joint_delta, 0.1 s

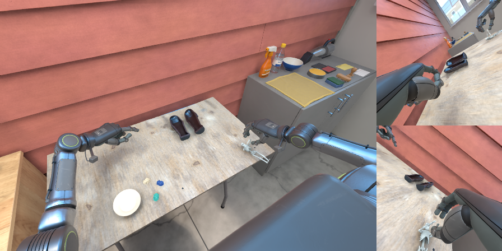R joints -23 65 108 51 -20 12, 471 -590 91, 32 3 -95, 94 9 33, 29, tips 18 32 148, 28 79 149, 7 79 149, -12 48 79, -25 46 71. L joints 40 -3 63 55 -64 -62, 751 -52 95, 17 -40 -90, -35 83 -44, 0, tips 39 -93 113, 34 -131 144, 7 -48 76, -12 -45 69, -26 -45 65. Torso joints 765. Camera 126 -44 738, 62 -35 -70, -49 -87 0

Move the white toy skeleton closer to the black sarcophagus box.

R504485491511498474499t500500500i500499500m500500500r500500500l500500500 Lt501501501i500500500m500500501r500500500l500500500
